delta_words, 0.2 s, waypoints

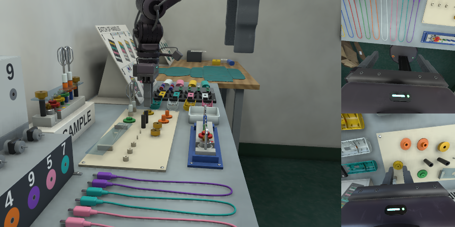R -63 236 901, 0 100 -1, -10 -1 -99, 25. L 85 19 393, 0 100 0, 9 0 100, 110. Base. Camera 1082, 1 29 96, 100 -2 0

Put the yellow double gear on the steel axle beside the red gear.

R right 2 down 14 near 2 tipaway 0 B500500500
